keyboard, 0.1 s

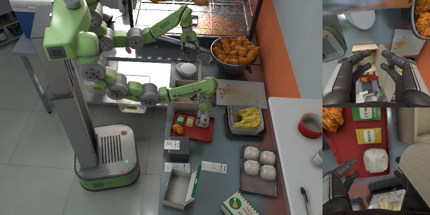R 234 1326 1039, 0 100 0, 33 0 95, 90, tips 18 -53 147, 18 53 147, -18 53 146, -18 -53 147. L 175 1153 1376, 22 96 -16, 97 -24 -10, 23, tips 18 19 146, 18 -19 147, -18 -19 146, -18 19 147. Base. Camera 1391, 0 77 64, 100 1 0

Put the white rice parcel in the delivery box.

R> f9
